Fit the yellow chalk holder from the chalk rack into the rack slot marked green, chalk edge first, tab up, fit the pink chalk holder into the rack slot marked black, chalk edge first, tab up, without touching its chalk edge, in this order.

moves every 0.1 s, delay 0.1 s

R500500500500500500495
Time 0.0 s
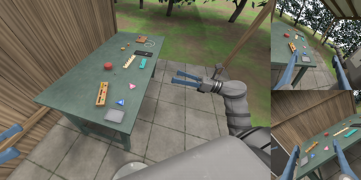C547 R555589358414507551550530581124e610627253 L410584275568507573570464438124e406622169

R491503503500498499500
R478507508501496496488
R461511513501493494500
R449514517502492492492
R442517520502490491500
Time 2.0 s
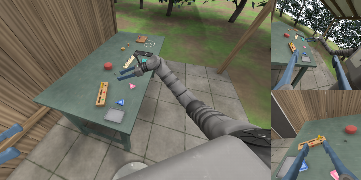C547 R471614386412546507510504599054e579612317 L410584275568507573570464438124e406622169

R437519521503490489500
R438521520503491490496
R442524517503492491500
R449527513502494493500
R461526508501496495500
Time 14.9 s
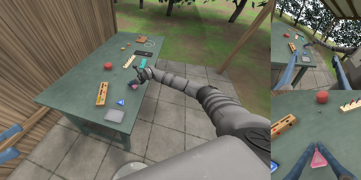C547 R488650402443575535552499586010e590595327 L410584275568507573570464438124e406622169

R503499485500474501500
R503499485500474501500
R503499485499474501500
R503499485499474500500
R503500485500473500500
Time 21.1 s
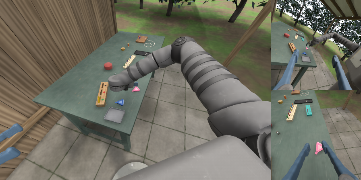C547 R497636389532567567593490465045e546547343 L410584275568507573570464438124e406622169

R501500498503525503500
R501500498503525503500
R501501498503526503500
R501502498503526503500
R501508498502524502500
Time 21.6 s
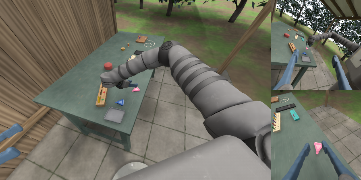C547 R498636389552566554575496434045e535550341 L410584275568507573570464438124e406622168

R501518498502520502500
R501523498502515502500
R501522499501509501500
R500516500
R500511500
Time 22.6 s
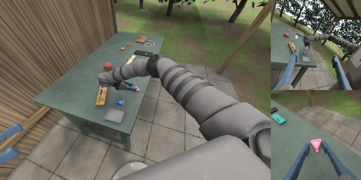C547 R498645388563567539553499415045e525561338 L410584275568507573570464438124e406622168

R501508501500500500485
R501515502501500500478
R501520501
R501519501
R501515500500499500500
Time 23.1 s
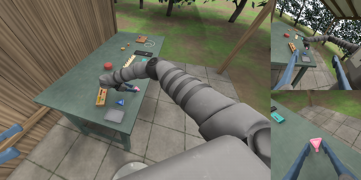C547 R498650388563567540553500415036e525564337 L410584275568507573570464438124e406622168

R500511500
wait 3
R500502500500500500490
R500502500500500500490
R500502500500500500490
hold
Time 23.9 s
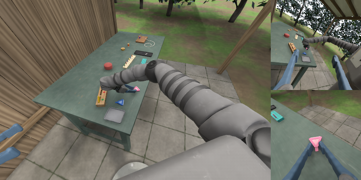C547 R498653389563566540554500416022e524566336 L410584275568507573570464438124e406622169

hold
R500502499500500500494
R500502499500500500494
R500502499499500500494
hold
hold
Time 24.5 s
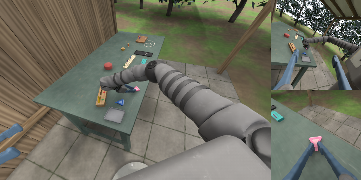C547 R498653389563566540554500416012e524567336 L410584275568507573570464438124e406622169

R501502499500500500495
R501502499500500500495
R501502499500500500495
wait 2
R499486499499500501500
R496471500498501504500
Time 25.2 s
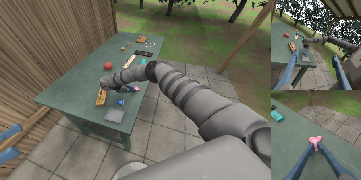C547 R498653389563566540554500416010e524567336 L410584275568507573570464438124e406622169

R487460502497503510500
R478460503495504515500
R472466503494506519500
R468472504493506521500
R468478504493506523500
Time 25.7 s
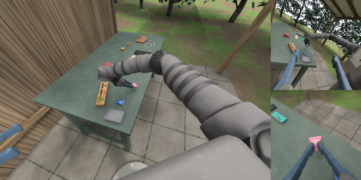C547 R493640389554577535550503414010e529557339 L410584275568507573570464438124e406622169

R467480504493506523500
R467482504493506523500
R467484504493506523500
R467486504493505523500
R467487504493505523500
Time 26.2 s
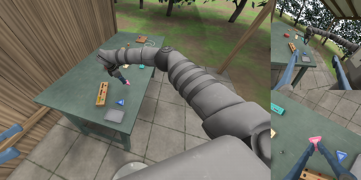C547 R479632390530593522540508409010e534555341 L410584275568507573570464438124e406622169

R467489504493506523500
R467490504493506523500
R467491504493506524500
R467492504493506524500
R467494505494506523500
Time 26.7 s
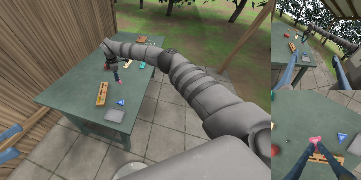C547 R465627392500599510530510405010e537558341 L410584275568507573570464438124e406622169

R467496505494506523500
R466497504493506523500
R467498504493506523500
R466499504493506523500
R467501505494506523500
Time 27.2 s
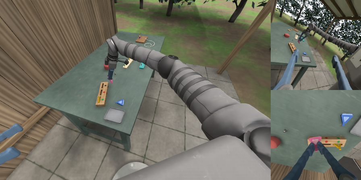C547 R452625393469595502519508402010e538565341 L410584275568507573570464438124e406622169

R467504505493506524500
R468507505494506523500
R473517504494506520500
R478526503496505516500
R486528502
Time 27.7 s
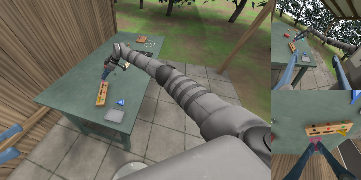C547 R438627395441581497509502400010e536575338 L410584275568507573570464438124e406622169

R493522501499502505500
R498514501
R500508500
R500505500
hold
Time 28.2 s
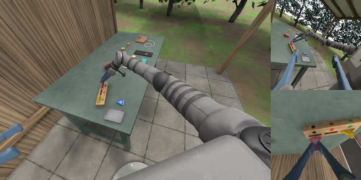C547 R435635396434575497506501400010e534581336 L410584275568507573570464438124e406622169

hold
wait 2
R501501499
R501503499501500500500
R501505499
R500507499
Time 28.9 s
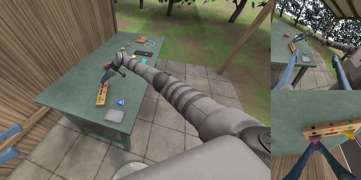C547 R435636395434575497506501400010e534582336 L410584275568507573570464438124e406622169

R500507500
R500507500
R500507500
R500509500
R500511500500500500500
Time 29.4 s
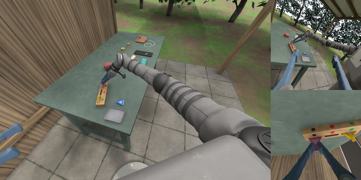C547 R435638395434575497506501400010e534583335 L410584275568507573570464438124e406622169

R500513500
R500516499
R500501500500500499500
hold
hold
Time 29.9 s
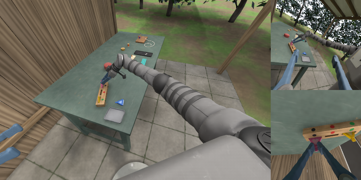C547 R435639396433574497506501400010e534584335 L409584275568507573570464438124e406622169

R499496500
hold
hold
R500500500
R500503499
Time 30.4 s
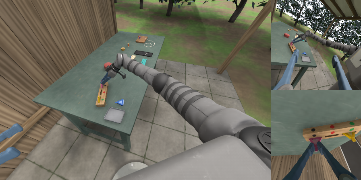C547 R435639395434575497506501400010e534583335 L410584275568507573570464438124e406622169

R500505499
R500507500
R500507500
R500508500
R499507500
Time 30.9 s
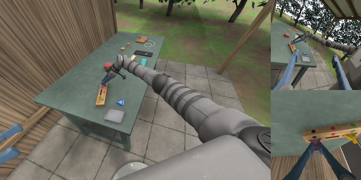C547 R435641395433575497506501400010e533584335 L410584275568507573570464438124e406622169

hold
hold
hold
hold
R500500499501500500520
hold
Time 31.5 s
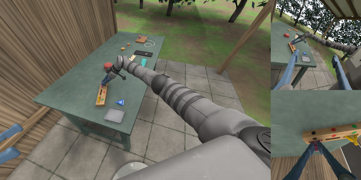C547 R435642395434575497506501400010e532584334 L410584275568507573570464438124e406622168

hold
hold
hold
hold
R503494501500500500508
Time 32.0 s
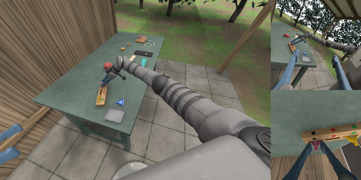C547 R435642395434575497506502400030e533585334 L410584275568507573570464438124e406622169

R508481501
R514466501500500500506
R521453501
R526446501
R529443501
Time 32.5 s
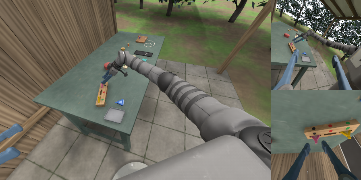C547 R440631396434575498505502400044e540583337 L410584275568507573570464438124e406622169

R529446501
R525454500
R518467500
R510481500
hold
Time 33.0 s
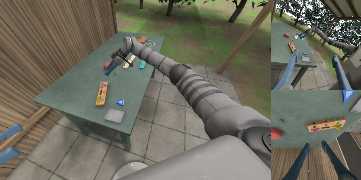C547 R450612396434575498505502400044e553575341 L410584275568507573570464438124e406622169

hold
hold
hold
hold
hold
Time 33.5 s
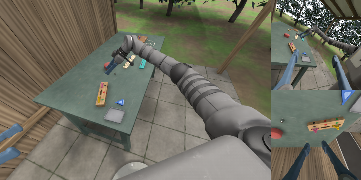C547 R450611396434575497506502400044e554574341 L410584275568507573570464438124e406622169

hold
hold
hold
hold
hold
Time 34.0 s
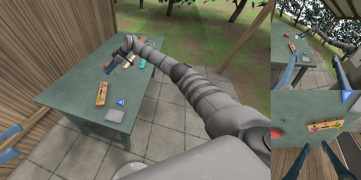C547 R450611396434575497506502400044e554574341 L410584275568507573570464438124e406622168

done
